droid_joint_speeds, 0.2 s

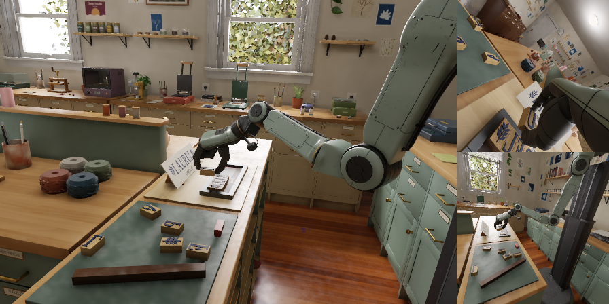R joints 39 7 98 28 -61 -56, 585 -286 951, 24 -24 -94, 97 16 21, 29, tips 18 22 148, 20 86 150, 8 54 76, -14 52 67. Torso joints 779. Base. Camera 331 595 1305, 20 -93 -31, -97 -22 4

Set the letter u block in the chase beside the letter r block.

[0.34, 0.11, -0.17, -0.08, 0.06, -0.08, 0.89, 0.000, 0.000, 0.000, 0.000, 0.000, 0.000, 0.000, 0.000, 0.000, 0.000, 0.000, 0.000, 0.000, 0.000, 0.000, 0.00]
